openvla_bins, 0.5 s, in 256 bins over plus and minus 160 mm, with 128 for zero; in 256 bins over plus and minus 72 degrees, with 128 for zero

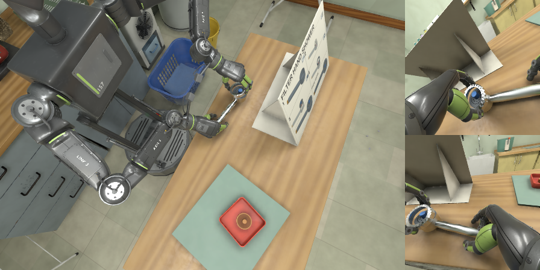R 75 -64 832, 50 -28 82, 78 57 -28, 29, tips 15 16 124, 15 77 126, 6 44 74, -10 40 66, -22 39 59. L 148 -192 818, 35 40 85, -87 -19 45, 61, tips 15 -7 124, 24 -82 125, 6 -84 126, -10 -43 56, -22 -41 51. Base. Camera 783, -9 -33 -94

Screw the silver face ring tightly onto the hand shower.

128 128 128 128 128 128 77 128 128 128 128 128 128 128 128 128 128 128 128 128 128 128 136 131 130 132 118 131 123 128 128 128 128 128 128 128 128 128 128 128 128 128 128 128 128 128 128
